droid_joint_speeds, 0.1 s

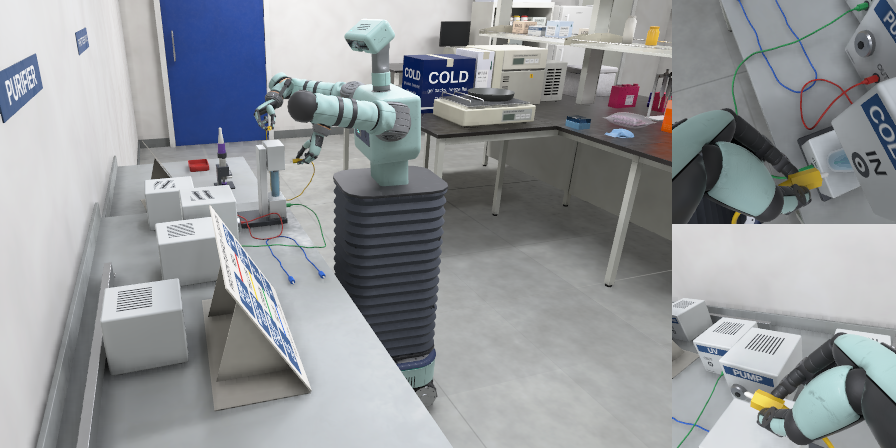R joints 81 58 -56 125 -129 62 -93, 421 15 1179, -15 73 -66, 99 14 -7, 2, tips 13 29 104, 13 50 105, 6 37 54. L joints 102 38 -81 142 -144 120 21, 322 42 1066, 61 -45 -65, 9 -78 62, 3, tips 13 -27 105, 13 -49 106, 6 -37 54. Torso joints 296. Base. Camera 605 1808 1582, -21 -90 -39, -97 23 1

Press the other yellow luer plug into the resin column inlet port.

[0.07, -0.09, -0.17, 0.09, -0.39, 0.04, -0.03, 1.00, 0.000, 0.000, 0.000, 0.000, 0.000, 0.000, 0.000, 0.000, 0.000, 0.16, -0.30, -0.17, -0.13, -0.23, 0.30, 0.44, 1.00, 0.000, 0.000, 0.000, 0.000, 0.000, 0.000, 0.000, 0.000, 0.000, 0.000, 0.000, 0.000, 0.00]
